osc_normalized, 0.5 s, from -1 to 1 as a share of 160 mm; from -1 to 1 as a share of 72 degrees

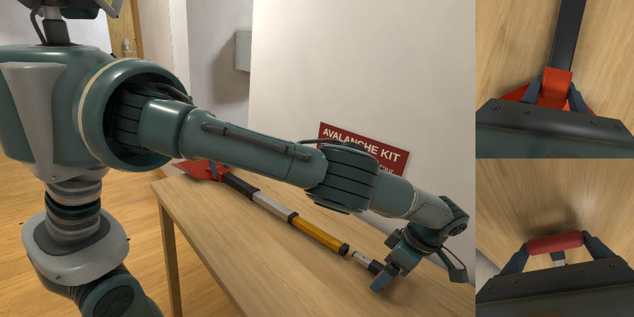R 416 -588 28, 3 26 -96, -99 14 1, 99. L 510 40 27, -5 -35 -93, -99 15 0, 47. Base. Camera -173 -610 542, 69 58 -43, 65 -76 2

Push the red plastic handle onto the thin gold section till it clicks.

[0.006, 0.062, -0.020, 0.008, -0.006, -0.001, -0.63, 0.000, 0.000, 0.000, 0.000, 0.000, 0.000, 0.33, 0.000, 0.000, 0.000]
